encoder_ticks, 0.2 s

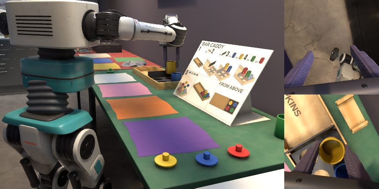R joints 80 39 -67 66 -108 91 -160, 631 -318 108, 21 1 -98, 6 -100 0, 55. L joints -4 100 26 114 109 -106 64, 330 419 226, -1 -1 -100, 57 -82 0, 90. Torso joints 362. Base. Camera -775 -716 361, 89 37 -29, 38 -92 1
2961,2493,1291,2798,816,3084,227,55,2008,3186,2343,3346,3293,844,2779,90,362,0,0,2048

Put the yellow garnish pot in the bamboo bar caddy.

2949,2499,1288,2806,815,3071,230,50,2008,3186,2343,3346,3293,843,2779,90,362,0,0,2048
